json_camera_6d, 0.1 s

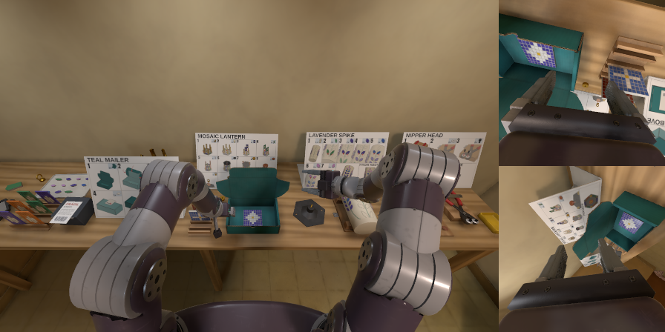R 219 56 786, -62 -7 78, 0 100 9, 60. L -118 202 866, 7 35 93, -100 3 7, 94. Base. Camera 865, 0 -72 -70
{"right": {"position": [0.219, 0.056, 0.786], "rotation": [0.787, -0.053, 0.614, -0.003, 0.996, 0.089], "gripper": 0.060}, "left": {"position": [-0.118, 0.202, 0.866], "rotation": [0.006, 0.937, -0.350, -0.997, 0.031, 0.065], "gripper": 0.094}, "base": [0.000, 0.000, 0.000]}

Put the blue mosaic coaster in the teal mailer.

{"right": {"position": [0.219, 0.056, 0.786], "rotation": [0.788, -0.052, 0.613, -0.003, 0.996, 0.089], "gripper": 0.060}, "left": {"position": [-0.160, 0.217, 0.858], "rotation": [0.009, 0.979, -0.201, -0.999, 0.016, 0.030], "gripper": 0.094}, "base": [0.000, 0.000, 0.000]}
